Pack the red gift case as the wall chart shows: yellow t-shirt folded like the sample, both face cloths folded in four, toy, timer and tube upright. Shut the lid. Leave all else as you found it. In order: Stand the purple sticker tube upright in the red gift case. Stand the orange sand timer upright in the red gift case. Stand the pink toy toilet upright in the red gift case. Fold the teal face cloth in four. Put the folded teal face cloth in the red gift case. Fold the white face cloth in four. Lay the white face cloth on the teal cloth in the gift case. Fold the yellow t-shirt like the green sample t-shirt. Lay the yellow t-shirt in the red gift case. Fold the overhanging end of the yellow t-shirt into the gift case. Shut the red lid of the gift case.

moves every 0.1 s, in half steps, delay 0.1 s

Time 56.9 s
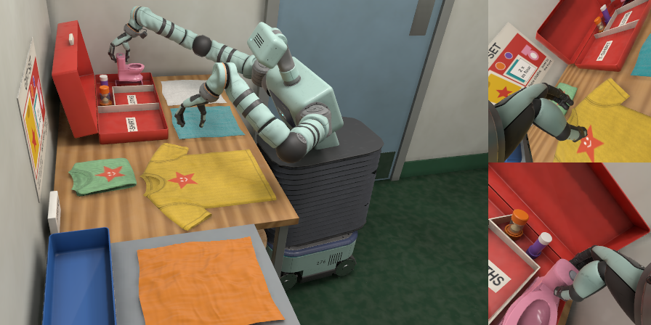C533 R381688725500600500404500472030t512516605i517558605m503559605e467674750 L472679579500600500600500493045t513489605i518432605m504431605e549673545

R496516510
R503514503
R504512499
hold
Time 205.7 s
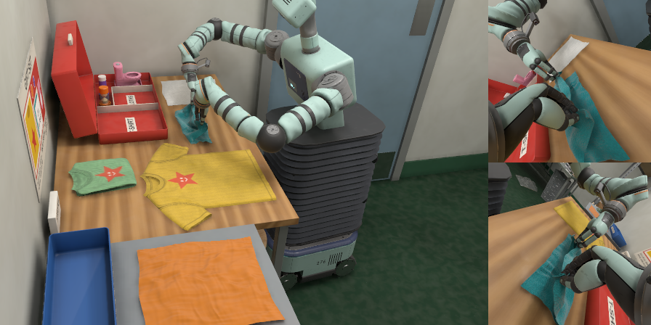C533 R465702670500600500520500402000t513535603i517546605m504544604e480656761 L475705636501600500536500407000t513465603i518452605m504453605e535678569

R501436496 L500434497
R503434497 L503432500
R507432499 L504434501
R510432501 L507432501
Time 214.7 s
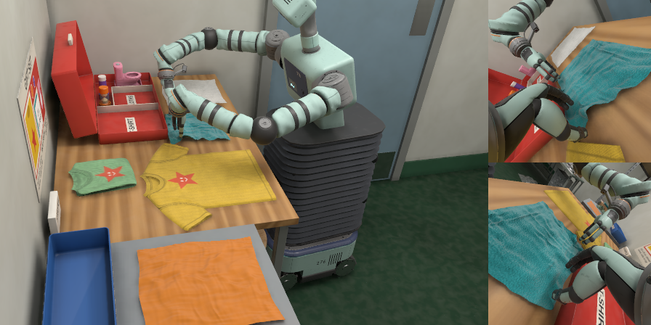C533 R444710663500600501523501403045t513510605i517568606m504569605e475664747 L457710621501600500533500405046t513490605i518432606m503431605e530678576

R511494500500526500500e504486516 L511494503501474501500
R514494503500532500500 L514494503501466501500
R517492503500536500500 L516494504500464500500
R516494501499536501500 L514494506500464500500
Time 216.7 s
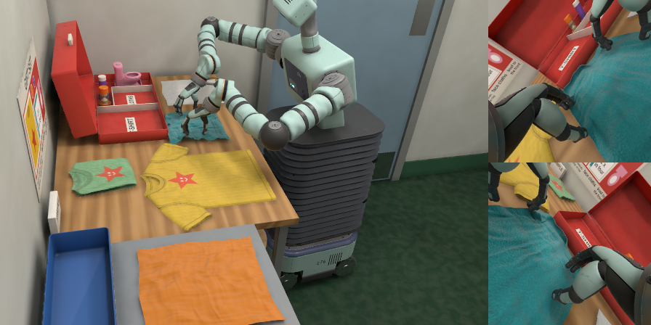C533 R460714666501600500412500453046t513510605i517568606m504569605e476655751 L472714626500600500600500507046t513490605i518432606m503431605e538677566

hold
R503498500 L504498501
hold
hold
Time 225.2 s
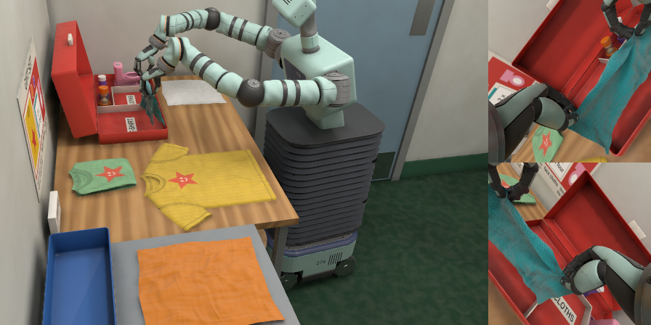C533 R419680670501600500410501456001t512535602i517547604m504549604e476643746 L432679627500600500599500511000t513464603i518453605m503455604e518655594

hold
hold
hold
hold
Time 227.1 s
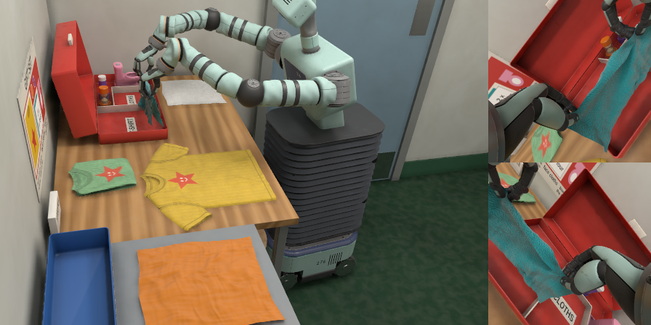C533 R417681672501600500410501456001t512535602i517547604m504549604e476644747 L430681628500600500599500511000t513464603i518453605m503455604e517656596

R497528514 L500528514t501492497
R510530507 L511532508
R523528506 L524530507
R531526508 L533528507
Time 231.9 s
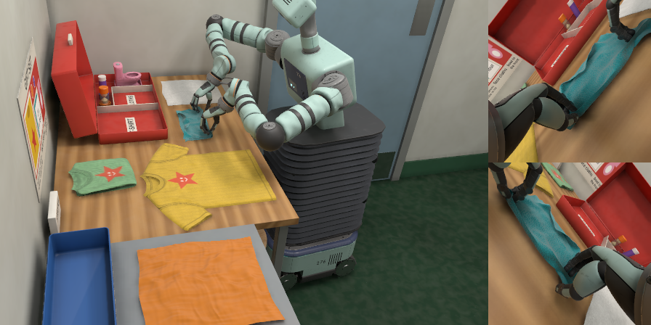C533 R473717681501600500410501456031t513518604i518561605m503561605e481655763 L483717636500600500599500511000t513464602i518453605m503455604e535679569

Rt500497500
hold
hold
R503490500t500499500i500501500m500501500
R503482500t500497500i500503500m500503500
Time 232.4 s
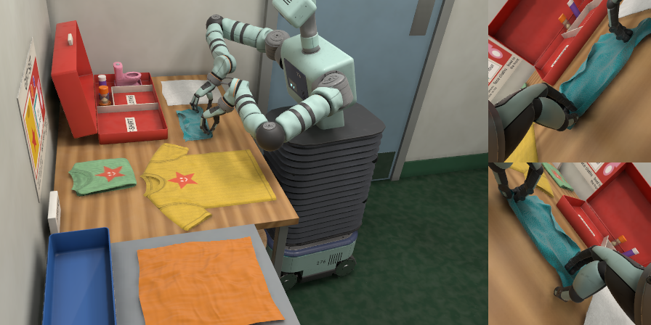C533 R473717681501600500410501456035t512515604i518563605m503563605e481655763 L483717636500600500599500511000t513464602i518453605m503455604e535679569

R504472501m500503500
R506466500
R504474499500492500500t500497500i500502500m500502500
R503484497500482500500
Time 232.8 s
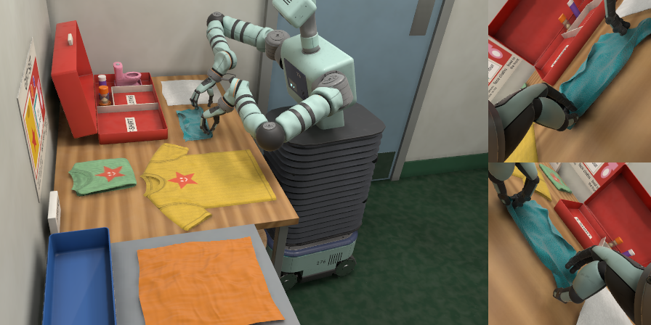C533 R474711681501600500411501455041t512513604i518566605m503566605e482651764 L483717636500600500599500511000t513464602i518453605m503455604e535679569

R501490493500472500500
R503494489500466500500i500501500m500501500
R501494484500464500500
R500494480500464500500
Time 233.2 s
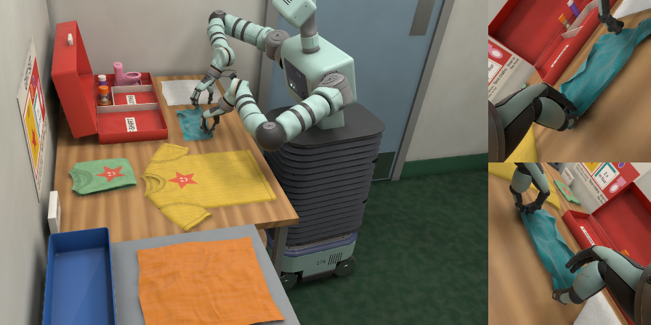C533 R474710679501600501423501436044t512511604i518567605m503568605e484651767 L483717636500600500599500511000t513464602i518453605m503455604e535679569

R500494477500464500500
R500494475499462501500
R498496473497462500500e494500489
R497496472500462500500
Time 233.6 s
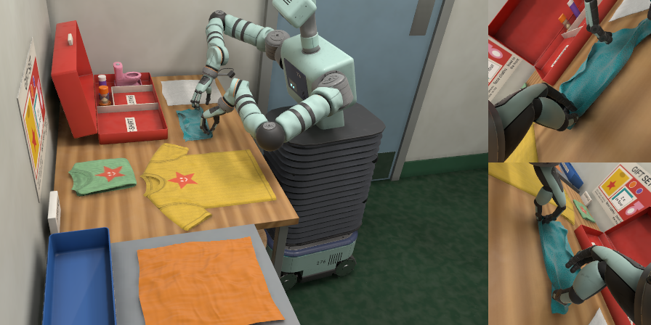C533 R473710674500600500444500417045t512511604i518568605m503568605e483651766 L483717636500600500599500511000t513464602i518453605m503455604e535679569

R497496472500464500500
R497498469500464500500i500501500
R497496469500464500500
R496496470500462500500
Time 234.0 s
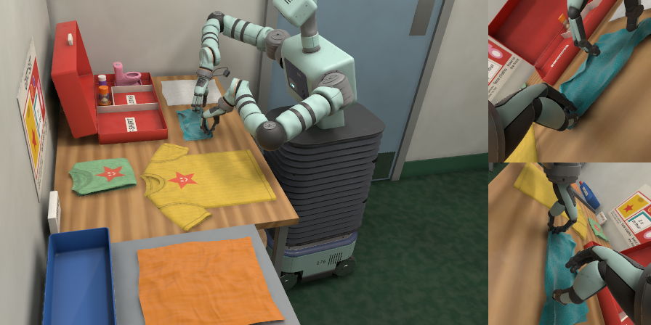C533 R472709667501600501470501405045t512511604i518568605m503568605e481652761 L483717636500600500599500511000t513464602i518453605m503455604e535679569

R496496473499462501500
R496498473499464501500
R494504469500464500500
R491512466500462500500
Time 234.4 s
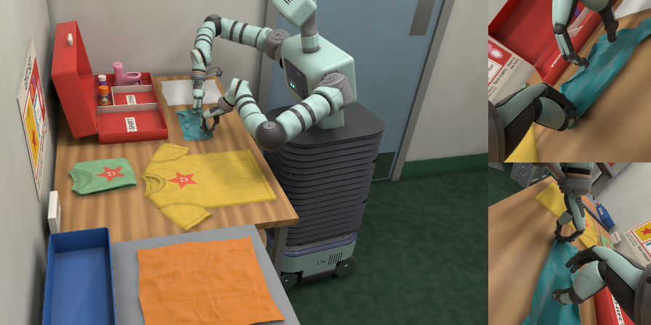C533 R470710661501600500498500400045t512511604i518568605m503568605e477655755 L483717636500600500599500511000t513464602i518453605m503455604e535679569

R491516472499462501500
R494520480499466501500
R499518490500480503500
R501518499501494501500
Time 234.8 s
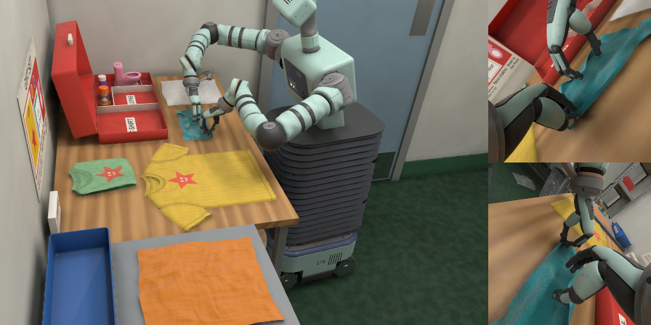C533 R468714655501600500524500403045t512511604i518568605m503568605e475661748 L483717636500600500599500511000t513464602i518453605m503455604e535679569

R503512500
R503506500
hold
hold
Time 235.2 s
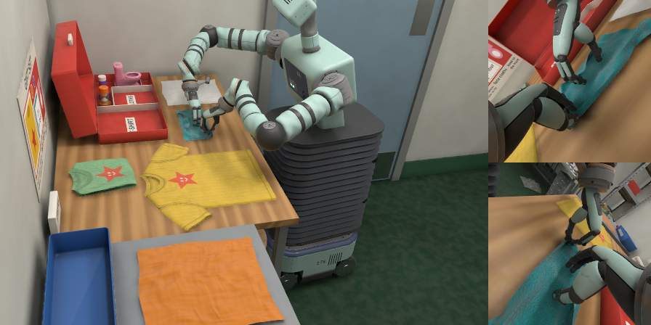C533 R468717655500600501525501403045t512511604i518568605m503568605e475662748 L483717636500600500599500511000t513464602i518453605m503455604e535679569

hold
R499498499
R493498499
R487498496
R482500493
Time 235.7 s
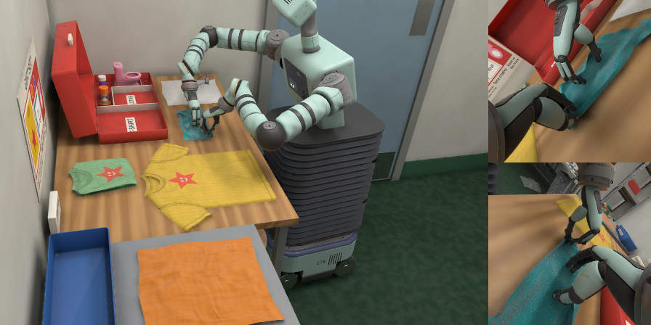C533 R467717655500600501525501403045t512511604i518568605m503568605e475663747 L483717636500600500599500511000t513464602i518453605m503455604e535679569

R477498492
R476498493
R476496493
R477496492
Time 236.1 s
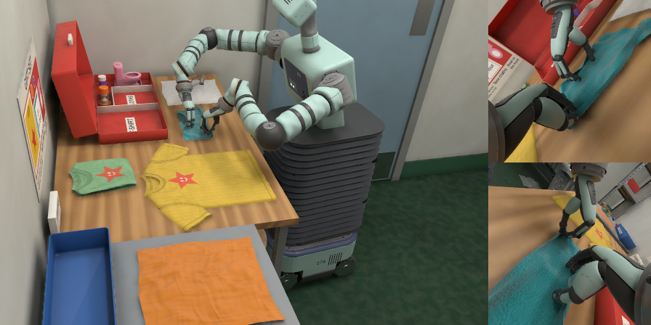C533 R461718654501600501525501403045t512511604i518568605m503568605e474664744 L483717636500600500599500511000t513464602i518453605m503455604e535679569

R477496492
R476496493
R474496492
R474496492
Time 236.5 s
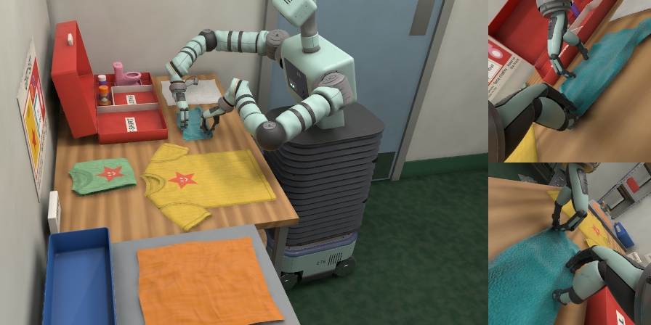C533 R455717652501600501525501403045t512511604i518568605m503568605e473665740 L483717636500600500599500511000t513464602i518453605m503455604e535679569

R474496492
R474492492
R484482496
R501472499
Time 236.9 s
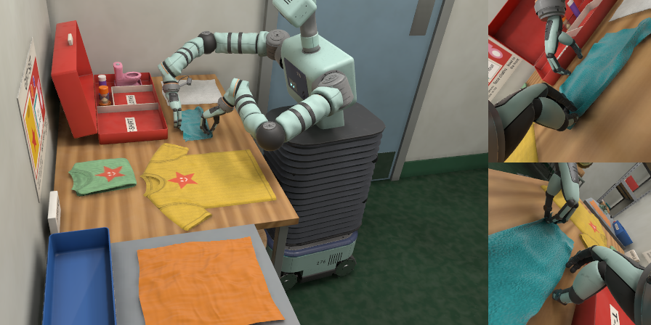C533 R449717650501600501525501403045t512511604i518568605m503568605e473666737 L483717636500600500599500511000t513464602i518453605m503455604e535679569

R518468504e499478507
R534472511
R554480517
R569490521
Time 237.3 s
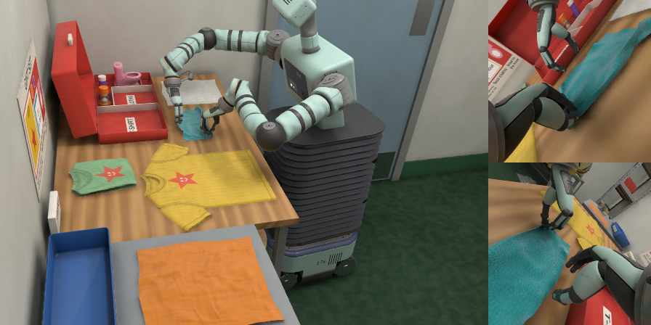C533 R453712651500600501525501403045t512511604i518568605m503568605e473662740 L483717636500600500599500511000t513464602i518453605m503455604e535679569

R564502518
R547510512
R528512508
R516510504
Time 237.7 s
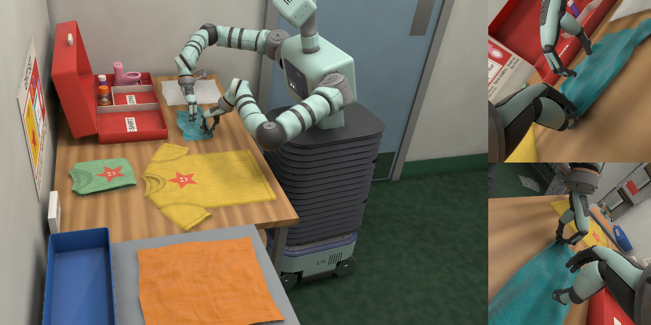C533 R466712655500600501524501403045t512511604i518568605m503568605e475660747 L483717636500600500599500511000t513464602i518453605m503455604e535679569

R507506501
hold
hold
hold
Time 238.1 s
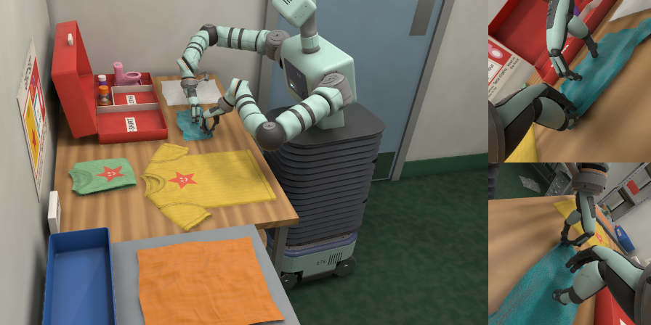C533 R467714655500600501525501403045t512511604i518568605m503568605e475661748 L483717636500600500599500511000t513464602i518453605m503455604e535679569

L504496501t501494498i500507498m501501500
L507496501t500499500i500502499m500498501
L507496501t500509501i500494500m500492501
L507498501t500508502i500496500m500495501
L507498501t500513502i500491501m500491501
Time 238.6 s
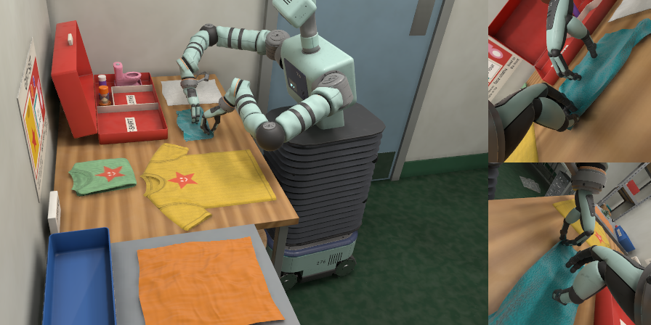C533 R467714655500600501525501403045t512511604i518568605m503568605e475661747 L484717637500600500599500511007t513469604i518450605m503449605e535679569

L507496501t500506501i500497500m500497500
L509496503t500508500i500493500m500493500
L509496503t500501500i500499500m500499500
L507496501t500506500i500494500m500494500
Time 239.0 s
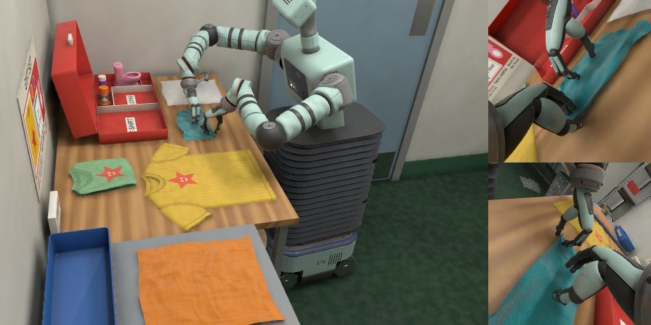C533 R467714655500600501525501403045t512511604i518568605m503568605e475661747 L486717637500600500599500511022t513478604i518444605m503443605e535679569

L507498501t500507500i500493500m500493500
Lt500507500
L503496500
hold
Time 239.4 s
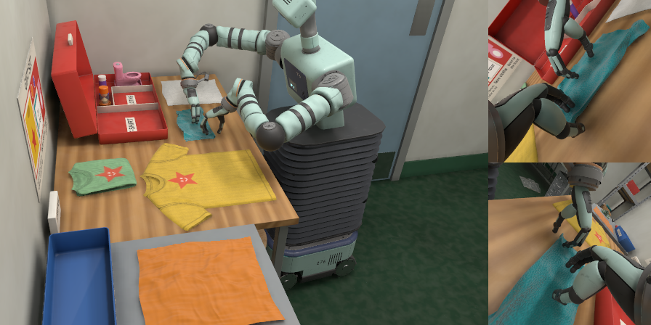C533 R467714655500600501525501403045t512511604i518568605m503568605e475661747 L486717637500600500599500511034t513484605i518437605m503437605e535679569

hold
R503498500 L503492500t500501500i500499500m500499500
R501502499 L504488501t500502500i500498500m500498500
R499504499500498500500 L504478501t500503500i500497500m500497500
R497506497 L504470499m500498500
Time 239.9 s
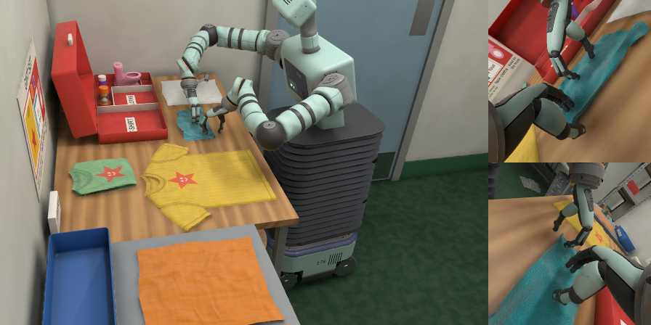C533 R467715655500600501525501403045t512511604i518568605m503568605e475662747 L487715637500600500599500511038t513486605i518436605m503435605e535677569

R499508499500498500500 L507466496t500503500i500497500m500497500
R501508499 L508464491500502500500m500498500
R503508500 L511462477t500502500
R503508500 L514460463500504500500t500502500i500499500m500499500
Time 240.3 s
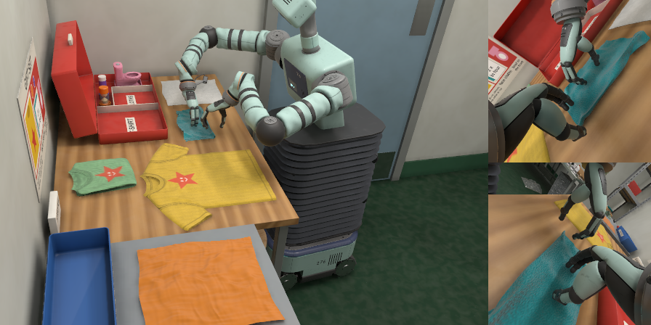C533 R466717655501600501526500403045t512511604i518568605m503568605e474663746 L488708635500600500599500510043t512488605i518433605m503432605e536672566

R503506500 L517460449
R503504500 L518464442500502500500
R503502500 L515472453500502500500
R503502500m500501500 L510480470
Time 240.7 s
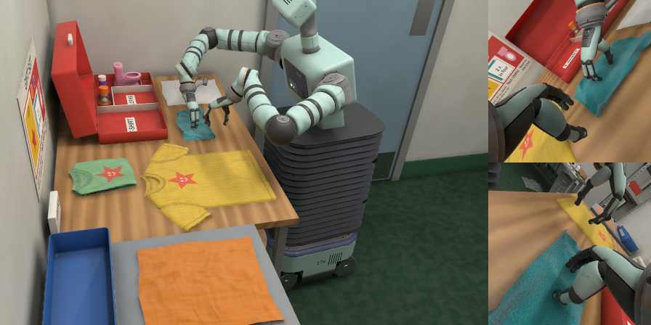C533 R466719655500600501526500403045t512511604i518568605m503568605e475664747 L491700624499600501600501508045t512490605i518432605m503432605e545667557

L506490486
hold
hold
Rt501499500
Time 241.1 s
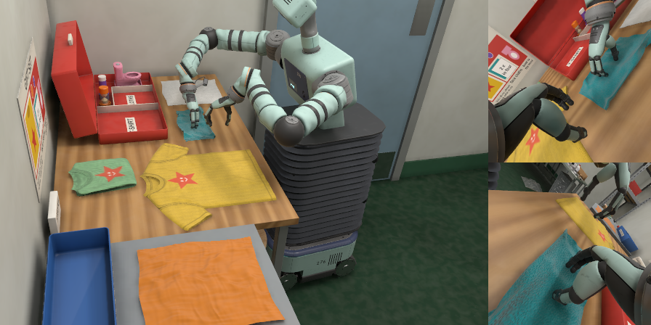C533 R466719655500600500526500403045t512510604i518568605m503568605e475664746 L492699621500600500600500508046t512490605i518432605m503432605e547666556

Ri500500501m500502501
Rt501503500i500498500m500500501
Rt501509500i500495500m500498500
Rt501514498i500491499m500496499
Rt501514498i500491499m500495499
Rt500512498i499491499m500494500
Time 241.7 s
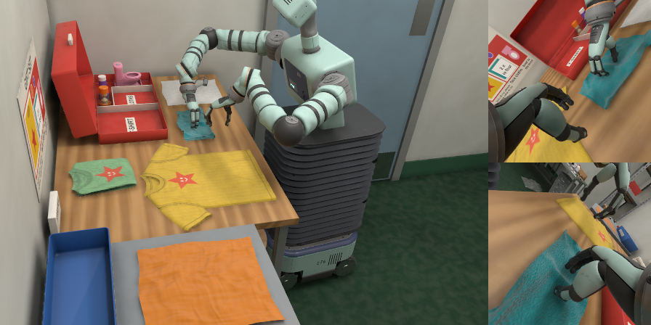C533 R466719654500600500526500403033t513519604i518563605m503565604e475664746 L492699621500600500600500508046t512490605i518432605m503432605e547666556

Rt500506499
Rt500505499i500493499m500495500
Rt500502500i500496500
Rt500504499i500495499m500496499
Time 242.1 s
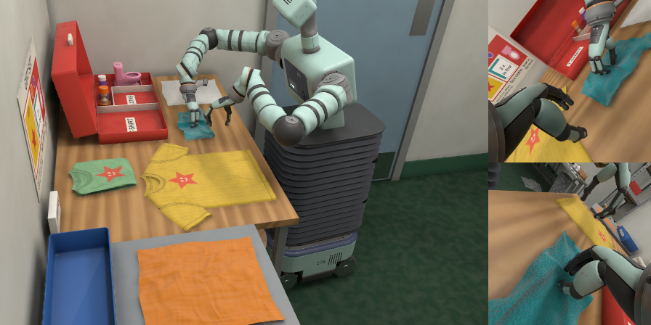C533 R466719654500600500526500403016t514528602i517555604m503559604e475664746 L492699621500600500600500508046t512490605i518432605m503432605e547666556

Rt500502500i500497500m500497500
Rt500505499i500495499m500496500
hold
Rt500505499i500495499m500497500
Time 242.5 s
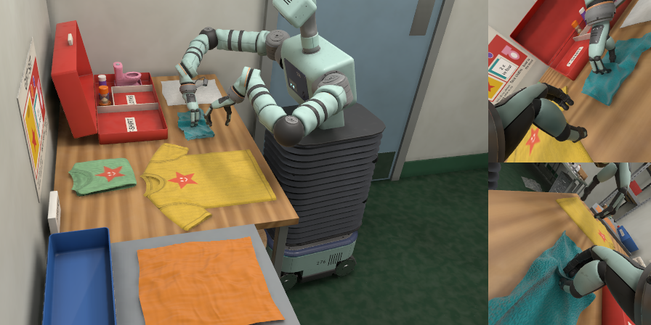C533 R466719654500600501526500403010t514531602i517552604m503555604e475664746 L492699621500600500600500508046t512490605i518432605m503432605e547666556

Rt500505499i500496499m500497500
hold
Rt500504499i500496499m500497500
Rt500504499
Ri500496499
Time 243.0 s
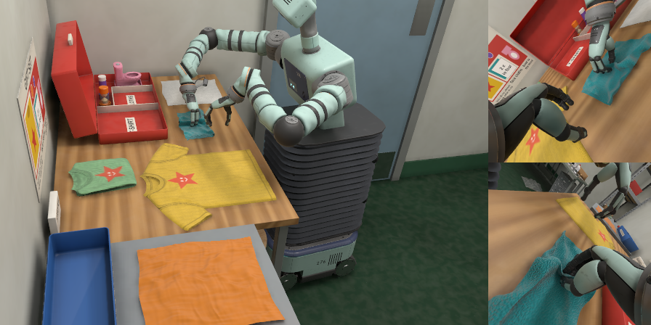C533 R466719655500600501526500403004t514534602i517550603m503552604e475664746 L492699621500600500600500508046t512490605i518432605m503432605e547666556

Rt500504499m500498500
Rt500504499i500496499
hold
Rt500505499i500495499m500498500
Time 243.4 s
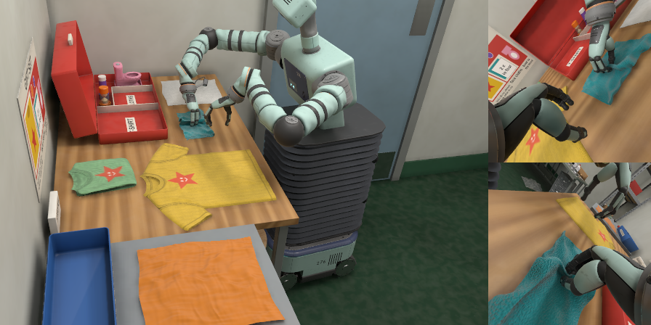C533 R466719655500600501526500403002t513535602i518549604m503549604e475664746 L492699621500600500600500508046t512490605i518432605m503432605e547666556

hold
hold
Rt501506498i499494499m500498500
hold
Rm500498499
Rt501507498i500493498m500497499
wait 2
Rt501508497
Ri499493497
hold
R501498501
R500492500
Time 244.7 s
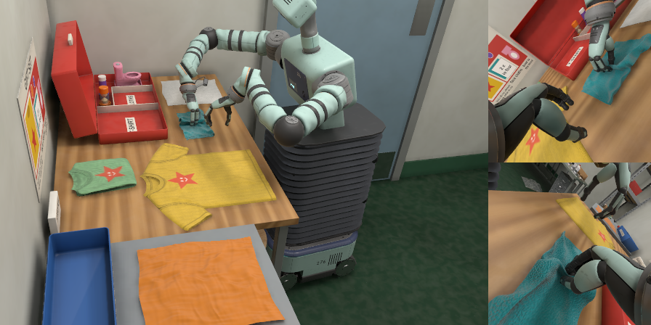C533 R467719655500600501526501403000t513535603i517548605m503547604e475664746 L492699621500600500600500508046t512490605i518432605m503432605e547666556

R500484500t501508497
R501472501
R503462500 L503496500
R503458500
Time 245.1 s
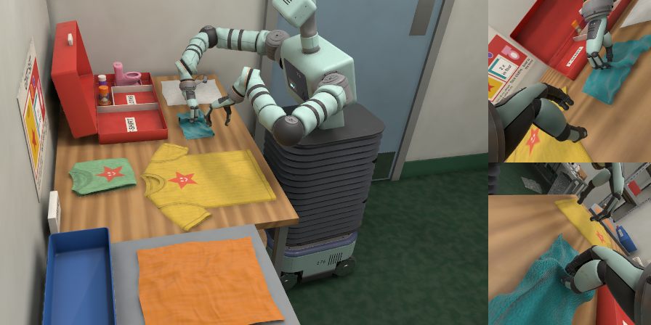C533 R466714655500600501526501403000t513535603i517548604m503547604e474662747 L491699621500600500600500508046t512490605i518432605m503432605e547666556

R503460500
R501462501e500478497
R501466501
R503474500
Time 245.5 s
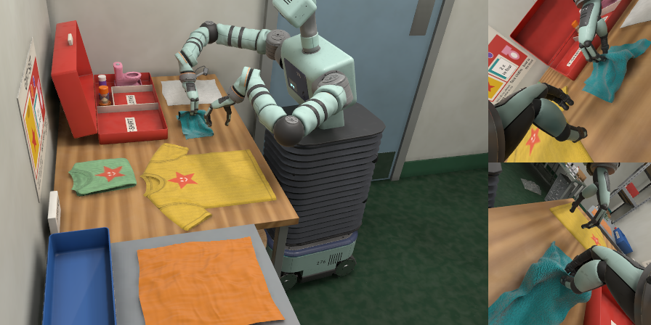C533 R466706655500600501526501403000t513535603i517548604m503547604e475657747 L492699621500600500600500508046t512490605i518432605m503432605e547666556

R503484500
hold
hold
hold
hold
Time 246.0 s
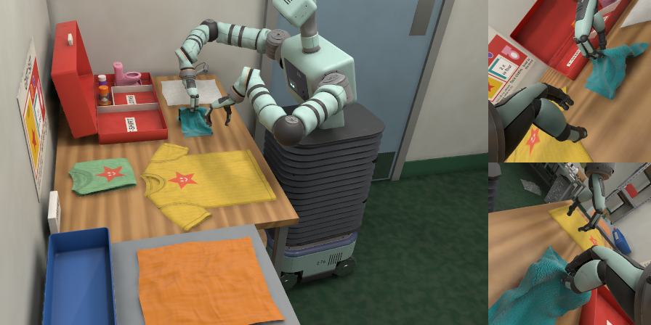C533 R466704655500600501526501403000t513535603i517548604m503547604e475656747 L492699621500600500600500508046t512490605i518432605m503432605e547666556

hold
R501490501
R501482501
R501470501
R501458501500502500500
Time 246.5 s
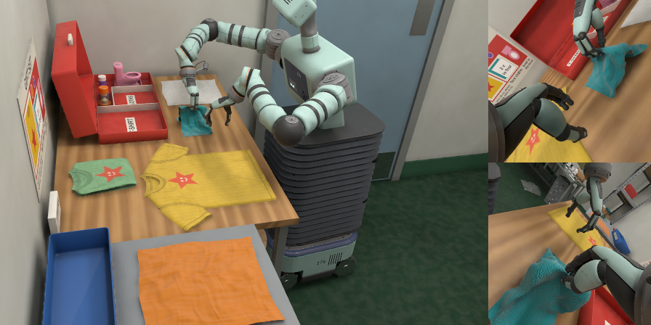C533 R466702655501600501526500403000t513535603i517548604m503547604e475655747 L492699621500600500600500508046t512490605i518432605m503432605e547666556

R501452501500504500500
R501450501
R503452503500502500500
R501454501
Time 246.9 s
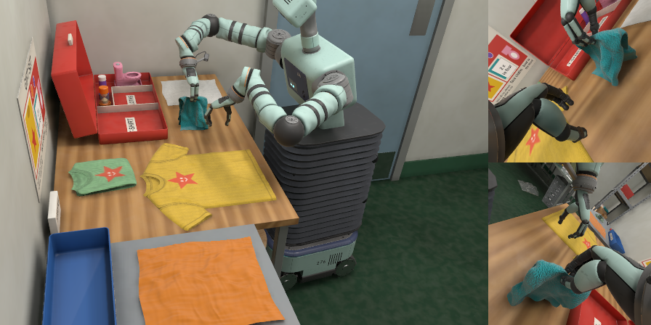C533 R466691655500600501524500403000t513535603i517548604m503547604e475649748 L492699621500600500600500508046t512490605i518432605m503432605e547666556

R503464500500502500500
R503478500
R501488501
R501494501
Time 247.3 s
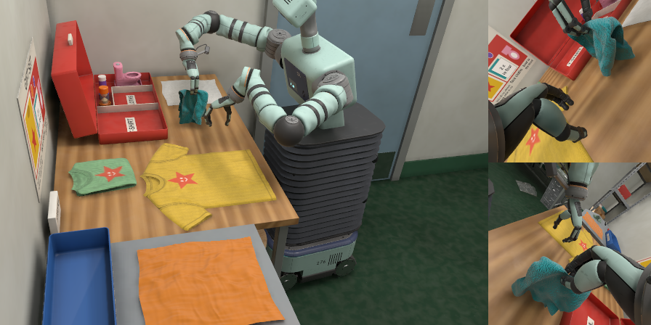C533 R466686655500600501523500403000t513535603i517548604m503547604e476647747 L492699621500600500600500508046t512490605i518432605m503432605e547666556

hold
hold
hold
hold
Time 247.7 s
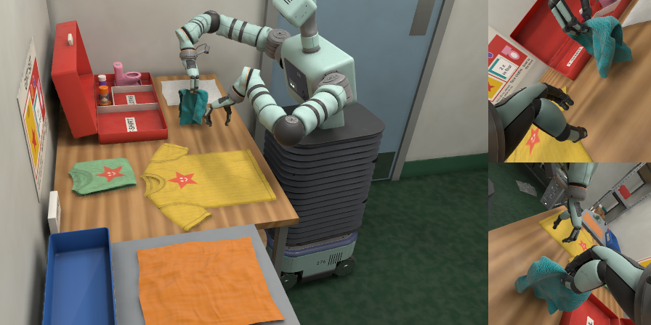C533 R466686655500600501523500403000t513535603i517548604m503547604e476647748 L492699621500600500600500508046t512490605i518432605m503432605e547666556

hold
hold
hold
hold
